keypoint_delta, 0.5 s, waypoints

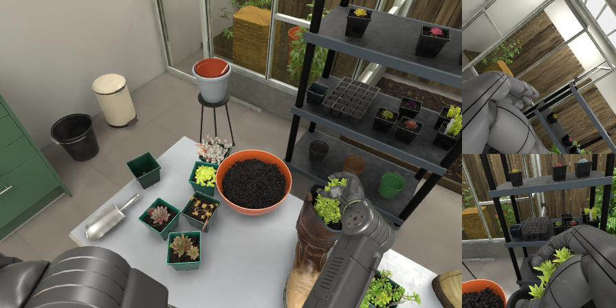R 235 600 440, -46 64 61, 76 -8 65, 48, tips 12 10 104, 18 62 105, 5 80 104, -12 70 102, -23 71 91. L -514 188 488, 99 -8 12, 11 -12 -99, 81, tips 13 10 103, 18 -89 104, 3 -89 105, -11 -90 102, -24 -88 86. Camera 1672, -1 74 67, 100 1 0

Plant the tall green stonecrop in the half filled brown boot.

R500503502483500486514497514t500488501i499517501m499511501r501510500l500509499 L501501502
